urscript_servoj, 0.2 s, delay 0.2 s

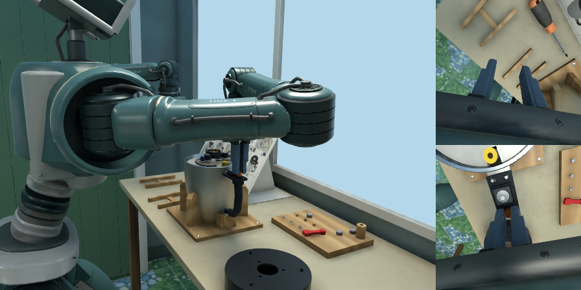R joints 94 37 -83 118 -82 97 -8, 368 -105 967, 0 0 -100, 100 0 0, 9. L joints 135 77 -123 123 -77 94 80, 347 334 987, 0 1 -100, 59 -81 0, 34. Torso joints 340. Base. Camera -63 -829 1207, 45 87 -21, 89 -46 1
servoj([1.6421, 0.6390, -1.4432, 2.0647, -1.4372, 1.6896, -0.1319]) # right
rq_move(235) # right
servoj([2.3509, 1.3425, -2.1435, 2.1533, -1.3353, 1.6463, 1.3994]) # left
rq_move(175) # left
set_torso([0.340])
set_base([0.000, 0.000, 0.0000])

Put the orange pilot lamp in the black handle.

servoj([1.6390, 0.6421, -1.4443, 2.0741, -1.4397, 1.6849, -0.1258]) # right
rq_move(239) # right
set_base([0.000, 0.000, 0.0002])
